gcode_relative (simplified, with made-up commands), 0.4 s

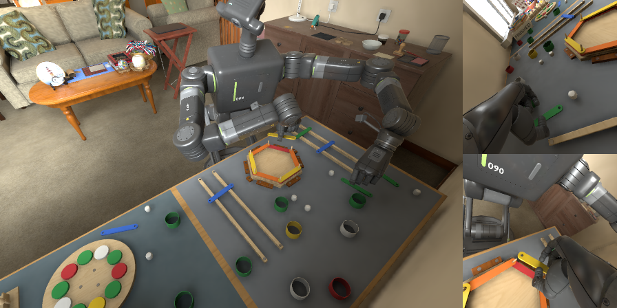R 377 40 78, 0 0 -100, -75 66 0, 4, tips 17 33 106, 18 60 108, 7 45 65, -10 43 57, -22 41 52. L 620 203 34, 1 0 -100, -43 90 0, 13, tips 17 -27 107, 17 -67 108, 6 -43 74, -10 -40 66, -22 -39 60. Base. Camera 940 -333 637, -68 20 -70, 31 95 -3

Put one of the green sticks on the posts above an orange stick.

T1 G91 G1 X0.2 Y-0.8 Z-11.4 A-1.7 B1.1 C-0.8 S0.0
T2 G91 G1 X-1.6 Y-0.6 Z-16.1 A0.2 B0.2 C0.0 S12.3
